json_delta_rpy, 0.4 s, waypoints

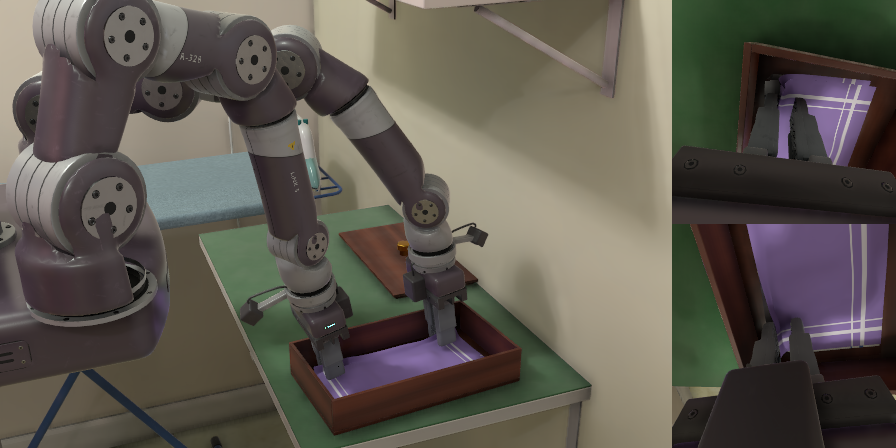R 371 -16 27, 21 12 -97, 8 -99 -10, 16. L 558 0 28, 14 1 -99, 7 -100 0, 16. Base. Camera 60 -976 672, 30 87 -39, 94 -33 -3

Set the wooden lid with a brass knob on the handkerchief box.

{"right": {"position": {"x": 0.6, "y": -1.7, "z": 24.8}, "rotation": {"roll": 0.0, "pitch": 0.1, "yaw": 0.0}}, "left": {"position": {"x": -0.4, "y": -2.1, "z": 28.0}, "grip": 0.16}}
